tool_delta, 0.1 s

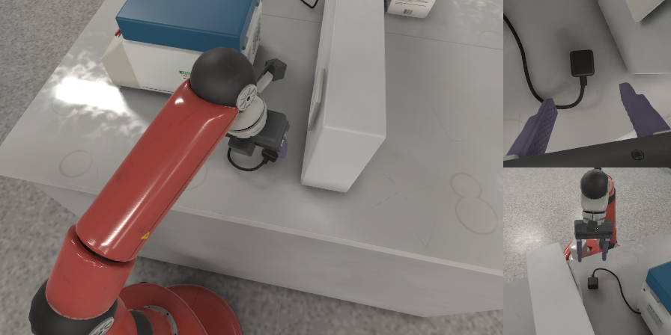R 31 474 309, 25 94 23, 90 -15 -40, 70. Camera 1436, 2 87 48, 100 -2 0

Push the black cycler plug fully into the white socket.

R516503501507506516496
